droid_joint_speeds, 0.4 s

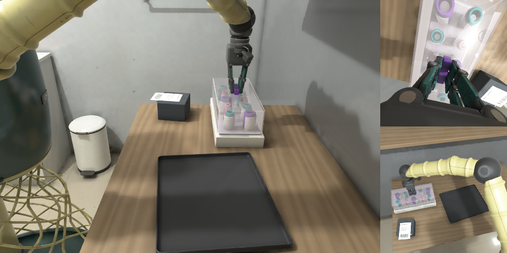R joints 125 4 43 80 139 63 -32, 823 76 155, 0 0 -100, -98 18 0, 18. Torso joints 554. Base. Camera 488 -894 526, 15 87 -47, 99 -17 0

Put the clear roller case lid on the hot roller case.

[-0.03, 0.00, -0.01, 0.01, -0.02, -0.03, 0.01, 0.94, 0.000, 0.000, 0.000, 0.000]
